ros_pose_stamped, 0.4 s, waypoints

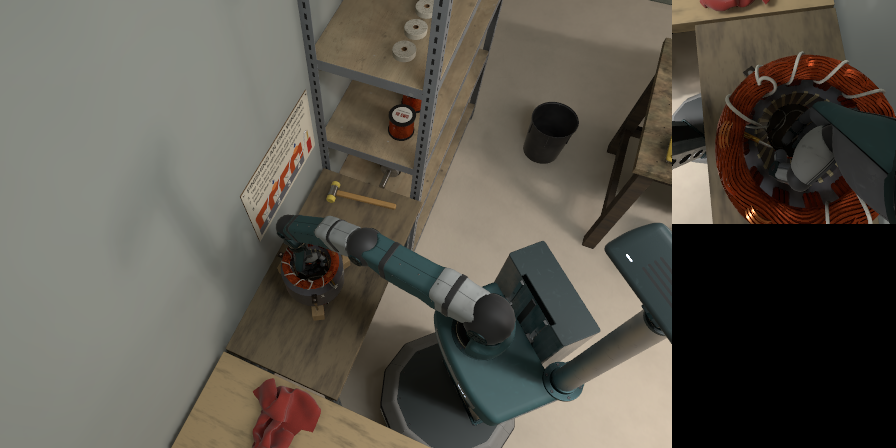R 339 -455 897, -72 22 -66, 69 10 -71, 4, tips 18 33 107, 18 61 108, 6 43 74. Base. Camera 444 246 2517, -11 -46 -88, -94 35 -6
pose: {position: {x: 0.3391, y: -0.4554, z: 0.8971}, orientation: {x: -0.643, y: -0.647, z: 0.192, w: 0.363}}
gripper: {position: 0.0044}
thumb: {thumb_x: 0.0179, thumb_y: 0.0329, thumb_z: 0.1065}
index: {index_x: 0.0180, index_y: 0.0614, index_z: 0.1079}
middle: {middle_x: 0.0064, middle_y: 0.0433, middle_z: 0.0737}
base: {forward: 0.0000, left: 0.0000, turn_left: 0.000}

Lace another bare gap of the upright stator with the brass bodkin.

pose: {position: {x: 0.3433, y: -0.4537, z: 0.8949}, orientation: {x: -0.662, y: -0.641, z: 0.196, w: 0.335}}
gripper: {position: 0.0046}
thumb: {thumb_x: 0.0180, thumb_y: 0.0322, thumb_z: 0.1063}
index: {index_x: 0.0179, index_y: 0.0611, index_z: 0.1079}
middle: {middle_x: 0.0063, middle_y: 0.0434, middle_z: 0.0739}
